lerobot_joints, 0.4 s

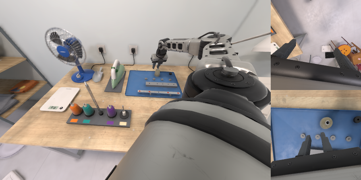R joints 82 87 -98 63 -88 59 17, 381 -691 123, 24 -19 -95, -64 -77 -1, 29. L joints -18 127 30 93 126 -94 21, 400 366 396, 0 0 -100, 0 100 0, 110. Torso joints 445. Base. Head -51 45. Camera 91 -63 521, 44 -55 -71, -78 -63 0
{"right_j1.pos": 81.7, "right_j2.pos": 86.8, "right_j3.pos": -97.6, "right_j4.pos": 63.3, "right_j5.pos": -88.0, "right_j6.pos": 58.6, "right_j7.pos": 17.1, "right_grip.pos": 26, "left_j1.pos": -18.4, "left_j2.pos": 127.5, "left_j3.pos": 30.1, "left_j4.pos": 93.4, "left_j5.pos": 125.8, "left_j6.pos": -94.0, "left_j7.pos": 20.6, "left_grip.pos": 100, "t1.pos": 445.2, "forward.pos": 0.0, "left.pos": 0.0, "turn_left.pos": 0.0, "pan.pos": -51.0, "tilt.pos": 45.1}

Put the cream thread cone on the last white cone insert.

{"right_j1.pos": 82.4, "right_j2.pos": 78.6, "right_j3.pos": -106.4, "right_j4.pos": 41.0, "right_j5.pos": -72.6, "right_j6.pos": 55.5, "right_j7.pos": -0.5, "right_grip.pos": 26, "left_j1.pos": -18.4, "left_j2.pos": 127.5, "left_j3.pos": 30.1, "left_j4.pos": 93.5, "left_j5.pos": 125.7, "left_j6.pos": -94.0, "left_j7.pos": 20.7, "left_grip.pos": 100, "t1.pos": 445.8, "forward.pos": 0.0, "left.pos": 0.0, "turn_left.pos": 0.0, "pan.pos": -50.9, "tilt.pos": 45.1}
